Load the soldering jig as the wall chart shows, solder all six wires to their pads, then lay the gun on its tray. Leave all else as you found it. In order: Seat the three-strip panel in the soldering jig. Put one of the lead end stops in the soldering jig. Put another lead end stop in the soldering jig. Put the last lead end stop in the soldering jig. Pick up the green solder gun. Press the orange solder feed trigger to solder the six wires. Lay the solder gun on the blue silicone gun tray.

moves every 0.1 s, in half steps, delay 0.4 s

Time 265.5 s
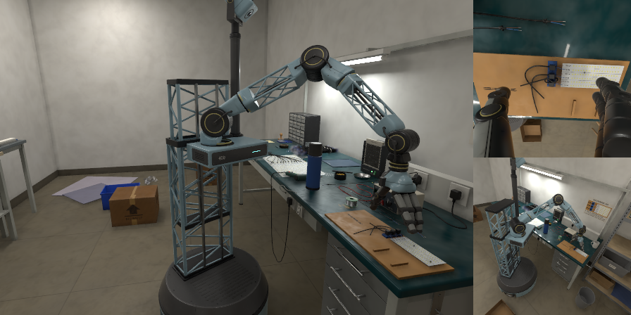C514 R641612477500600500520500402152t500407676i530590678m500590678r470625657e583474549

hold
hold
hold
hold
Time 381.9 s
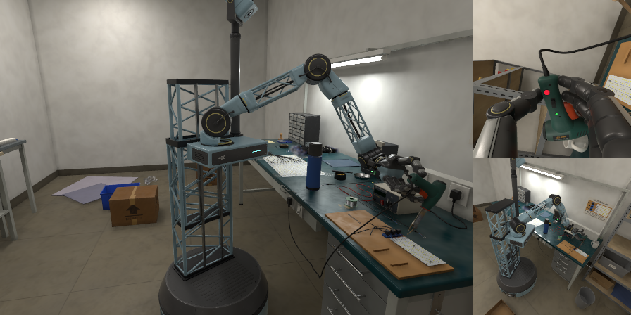C514 R656577471511504401480598502032t500473676i530519677m500528677r470562678e588479565

hold
hold
hold
hold
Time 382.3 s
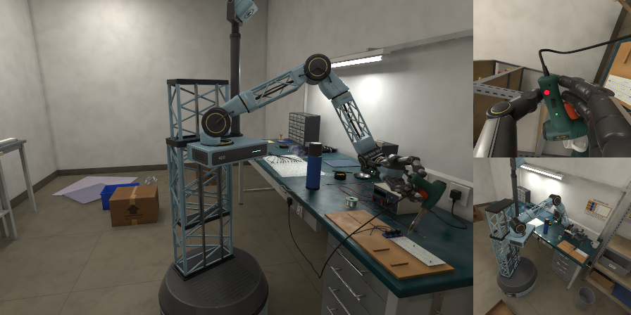C514 R656577471511504401480598502032t500473676i530519677m500528677r470562678e588479565

hold
hold
hold
hold
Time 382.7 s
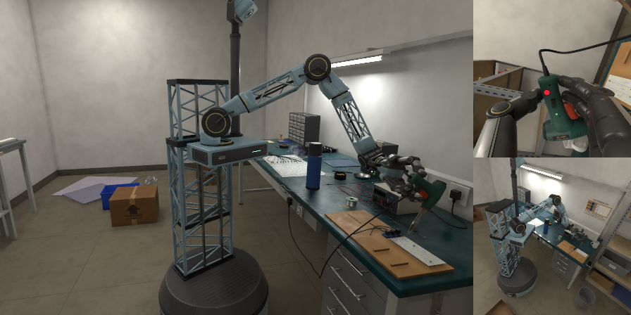C514 R656577471511504401480598502032t500473676i530519677m500528677r470562678e588479565

hold
hold
hold
hold
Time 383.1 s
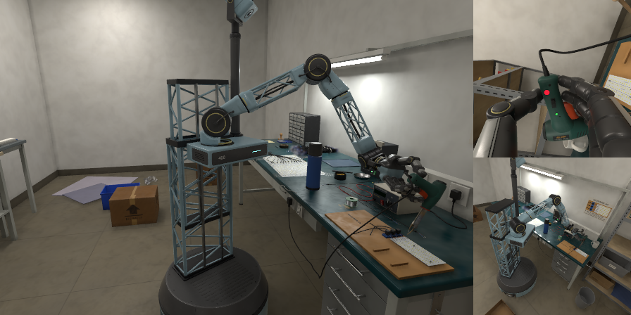C514 R656577471511504401480598502032t500473676i530519677m500528677r470562678e588479565

hold
hold
hold
hold
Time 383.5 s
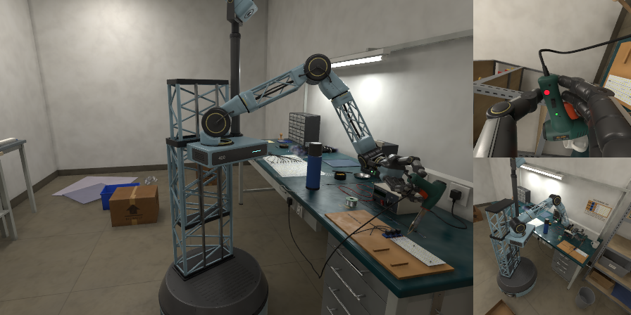C514 R656577471511504401480598502032t500473676i530519677m500528677r470562678e588479565

hold
hold
hold
hold
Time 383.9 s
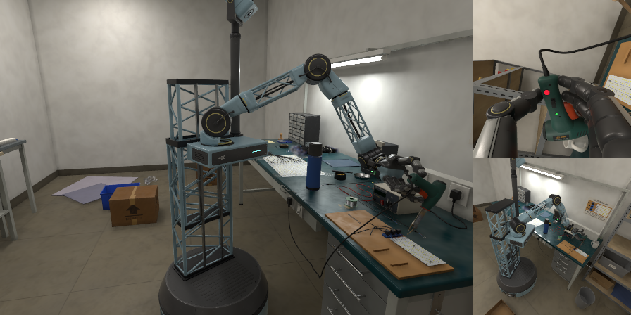C514 R656577471511504401480598502032t500473676i530519677m500528677r470562678e588479565

hold
hold
hold
hold
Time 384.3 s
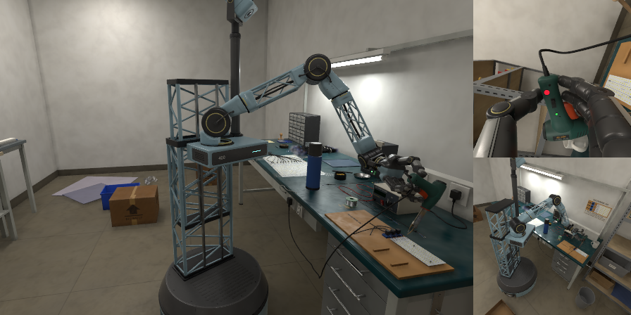C514 R656577471511504401480598502032t500473676i530519677m500528677r470562678e588479565

hold
hold
hold
hold
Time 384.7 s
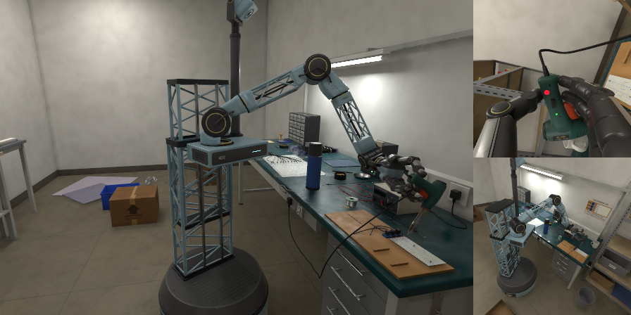C514 R656577471511504401480598502032t500473676i530519677m500528677r470562678e588479565

hold
hold
hold
hold
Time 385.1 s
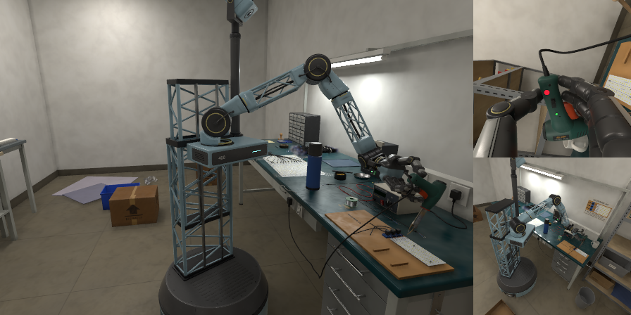C514 R656577471511504401480598502032t500473676i530519677m500528677r470562678e588479565

hold
hold
hold
hold
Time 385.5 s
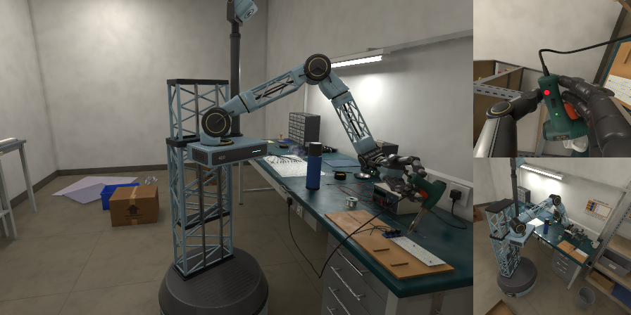C514 R656577471511504401480598502032t500473676i530519677m500528677r470562678e588479565

hold
hold
hold
hold
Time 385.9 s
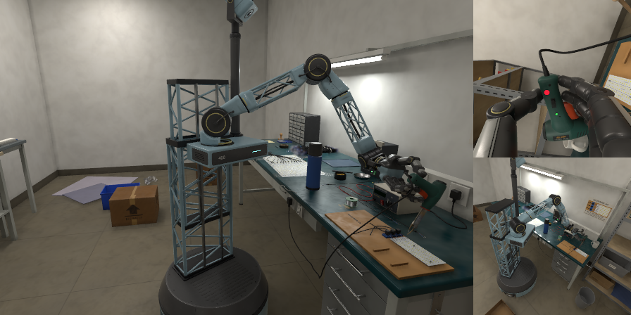C514 R656577471511504401480598502032t500473676i530519677m500528677r470562678e588479565

hold
hold
hold
hold
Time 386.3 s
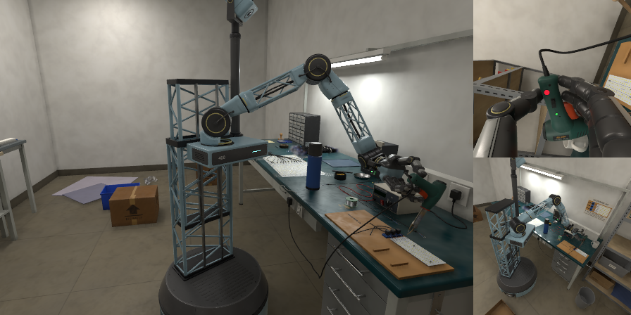C514 R656577471511504401480598502032t500473676i530519677m500528677r470562678e588479565

hold
hold
hold
hold
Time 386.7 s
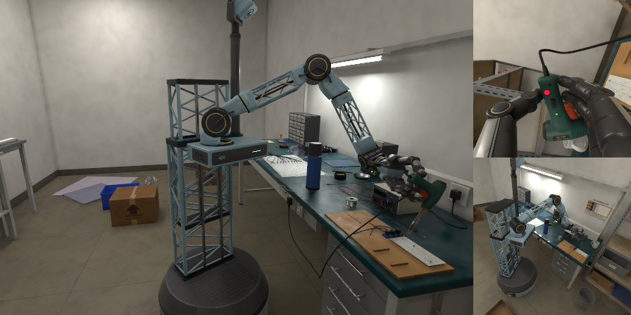C514 R656577471511504401480598502032t500473676i530519677m500528677r470562678e588479565

hold
hold
hold
hold
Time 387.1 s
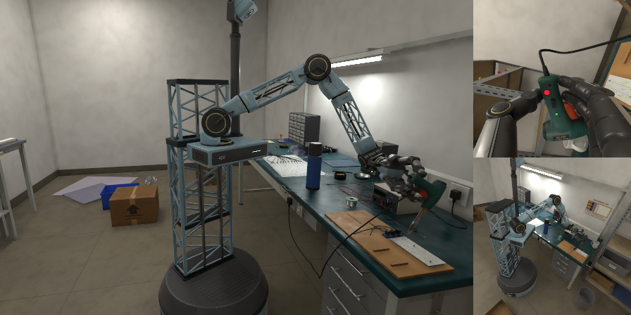C514 R656577471511504401480598502032t500473676i530519677m500528677r470562678e588479565

hold
hold
hold
hold
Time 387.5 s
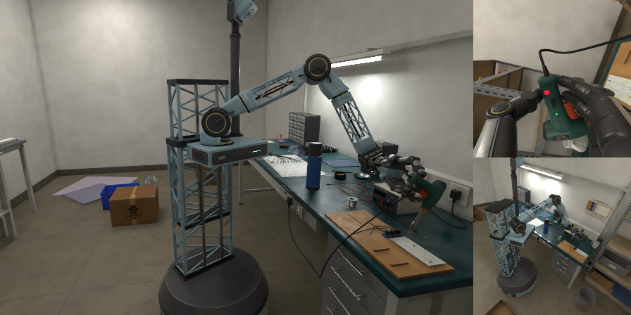C514 R656577471511504401480598502032t500473676i530519677m500528677r470562678e588479565

hold
hold
hold
hold
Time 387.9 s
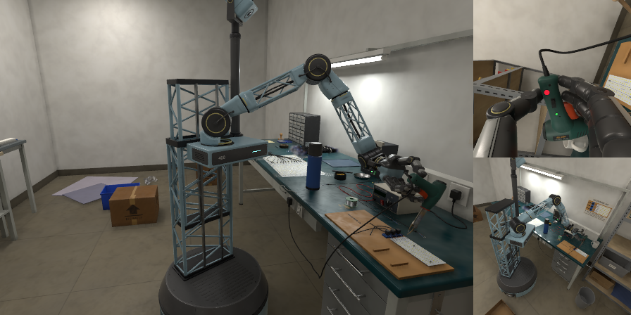C514 R656577471511504401480598502032t500473676i530519677m500528677r470562678e588479565

hold
hold
hold
hold
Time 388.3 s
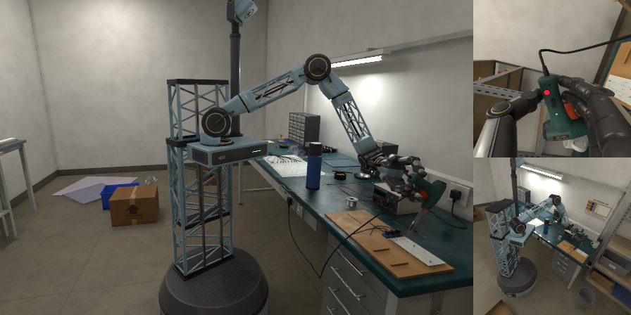C514 R656577471511504401480598502032t500473676i530519677m500528677r470562678e588479565

hold
hold
hold
hold
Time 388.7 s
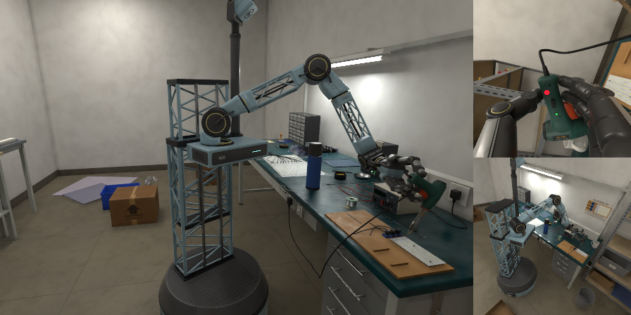C514 R656577471511504401480598502032t500473676i530519677m500528677r470562678e588479565

hold
hold
hold
hold
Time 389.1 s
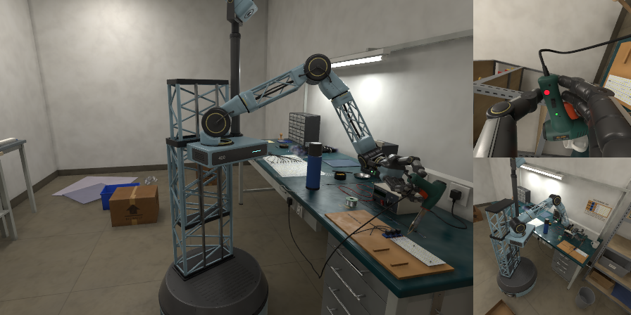C514 R656577471511504401480598502032t500473676i530519677m500528677r470562678e588479565

hold
hold
hold
hold
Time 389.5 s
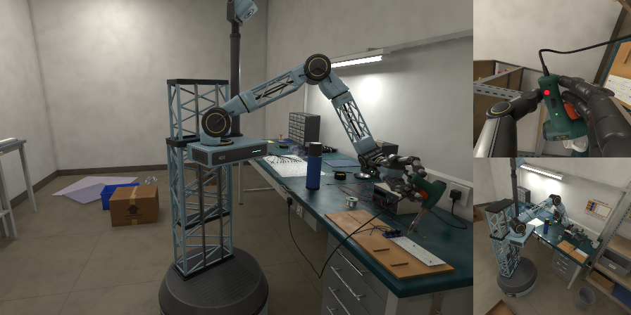C514 R656577471511504401480598502032t500473676i530519677m500528677r470562678e588479565

hold
hold
hold
hold
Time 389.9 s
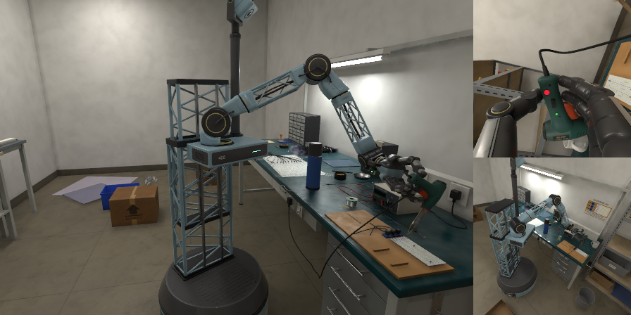C514 R656577471511504401480598502032t500473676i530519677m500528677r470562678e588479565

hold
hold
hold
hold
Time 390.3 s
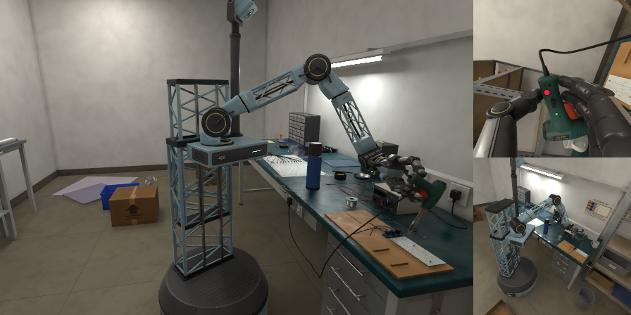C514 R656577471511504401480598502032t500473676i530519677m500528677r470562678e588479565

hold
hold
hold
hold
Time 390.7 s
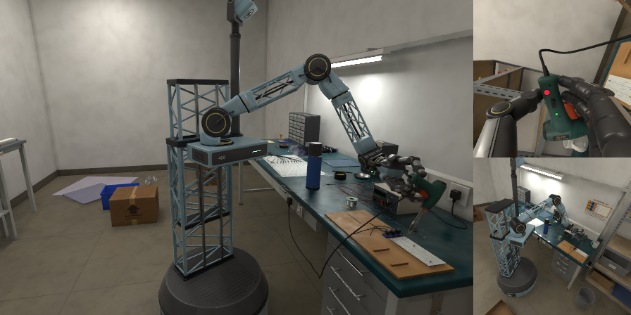C514 R656577471511504401480598502032t500473676i530519677m500528677r470562678e588479565

hold
hold
hold
hold
